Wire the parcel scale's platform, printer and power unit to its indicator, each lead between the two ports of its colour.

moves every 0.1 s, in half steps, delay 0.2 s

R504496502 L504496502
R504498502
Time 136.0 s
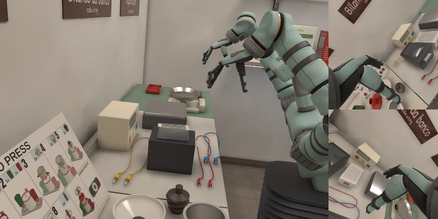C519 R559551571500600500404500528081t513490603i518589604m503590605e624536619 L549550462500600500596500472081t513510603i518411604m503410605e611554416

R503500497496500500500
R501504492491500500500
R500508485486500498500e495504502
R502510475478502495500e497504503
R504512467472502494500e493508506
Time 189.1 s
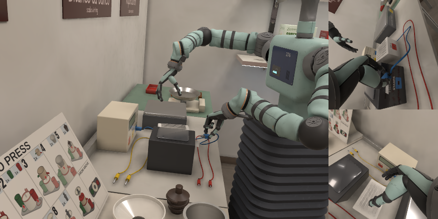C519 R513587555536587466407538498068t512500605i518580606m503580605e550529635 L551612517470594482561505421004t511471604i515448605m506462553e610571439

R479528429492510499500 L504522502496536494500t506480492i501521491
R476530430491512496500 L504522502496536494500t507479491i502522490
R477532433489514495500 L504522502496536494500t506478491
R481536439492512499500 L502522501495536496500t507478491i499522489
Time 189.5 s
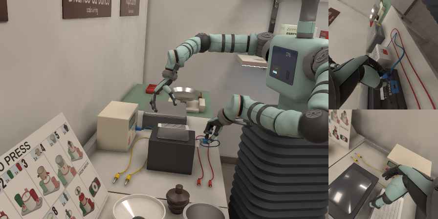C519 R507594536535583458409541504070t512498604i518581605m503581605e548536620 L551618517470595489535500406004t511471604i517448605m506462553e607565437

R483542449494508499500 L502522501495534496500t507478491i502521490
R488546462 L504518502497532497500t505480492i503518492
R494546478 L504516502497528497500t502482494i502516494
R498540490 L504514502497524497500t500489497i501509497
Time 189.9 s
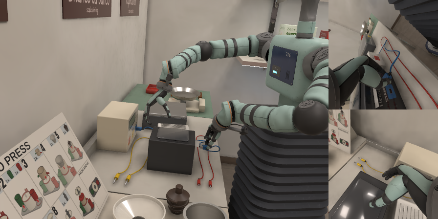C519 R502603522535580450411544509070t512498604i518581605m503581605e549544604 L551624517471595494508496400005t514472604i513449605m506462553e602560438

R500532500 L503510503497520497500t500490497
R501518503 L501504503496512498500
R501508503 L502500501498504499500
Lt500490497
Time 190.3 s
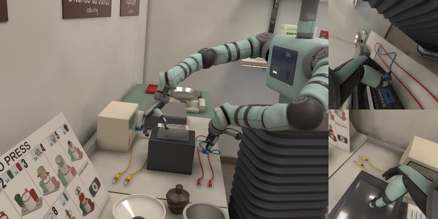C519 R501613518534579450411544509070t512498604i518581605m503581605e551550597 L552628517473596498489494401005t515473605i513448605m506462553e598559440

hold
R503496503
hold
hold
Lt499490497
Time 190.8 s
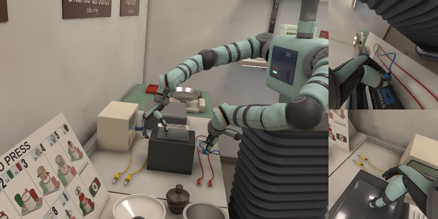C519 R501614518534579450411544509070t512498604i518581605m503581605e552551596 L552628517473596497487494401005t514473605i513448605m506462553e598559440

hold
L503496503
R503496503 L502496505
hold
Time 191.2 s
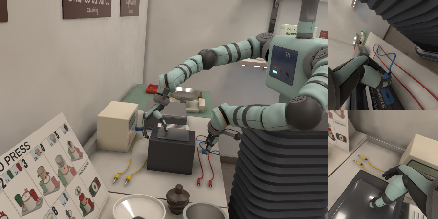C519 R500614518534579449411544509070t512498604i518581605m503581605e552551596 L552628517473596497487494401005t513473605i513448605m506462553e598559440

R503496503
L501496503
hold
R505496502
R512496499
R515496496
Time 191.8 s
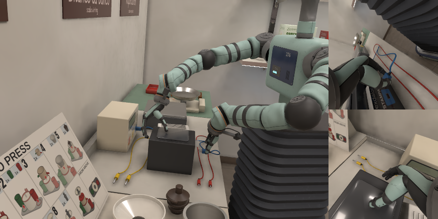C519 R500614519534579449411544509070t512498604i518581605m503581605e552551596 L552628517473596497487494401005t513473605i513448605m506462553e598559440

R513496495499498502500
R512496497
R509496500
hold
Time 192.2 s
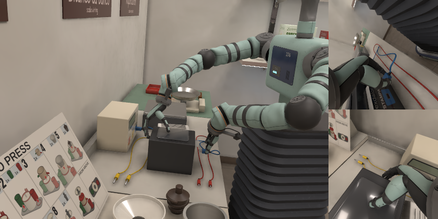C519 R503614517534580450410544509070t512498604i518581605m503581605e552551597 L552628517473596497487494401005t513473605i513448605m506462553e598559440

Lt499490497
Rm500498500
L501500498500502500500
L492512488499504497500
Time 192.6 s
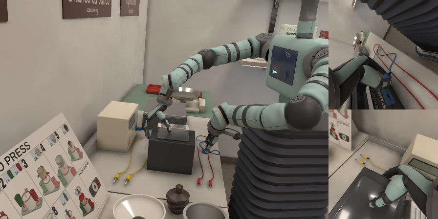C519 R503614517534580450410543508071t512498604i518581605m503582605e551551597 L552628517473596497487494401005t513473605i513448605m506462553e598559440

L485520480500504496500
Rm500497500 L484518482
L489514486
L494506493
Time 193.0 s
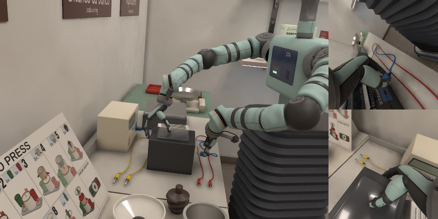C519 R503614517534580450410543508071t512498604i518581605m503582605e551551597 L550631515475597498485494401005t512473605i513448605m506462553e598559441

hold
Rm500497501 L502496501
hold
hold
